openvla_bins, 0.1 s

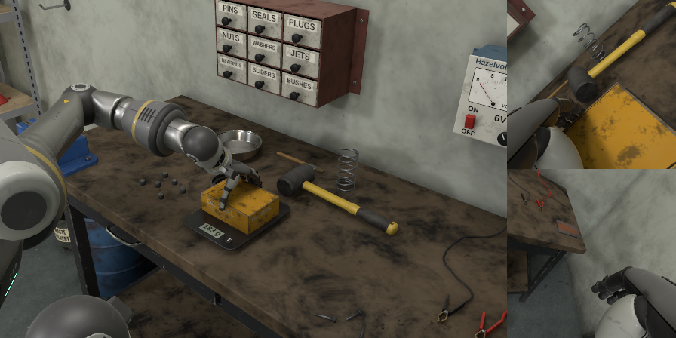R -32 272 478, 0 86 51, 100 -3 5, 81, tips 13 -10 103, 18 89 104, 3 90 105, -11 90 102, -24 88 86. L -30 68 1203, 3 87 50, -67 38 -64, 81, tips 13 22 97, 18 -101 97, 3 -100 100, -11 -100 96, -24 -90 84. Camera 728, 0 -86 -51

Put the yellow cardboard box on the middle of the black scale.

128 128 128 128 128 128 255 128 128 128 128 128 128 128 128 128 128 128 128 128 128 128 128 123 125 128 128 128 255 125 131 125 128 125 125 128 124 125 128 124 125 128 125 125
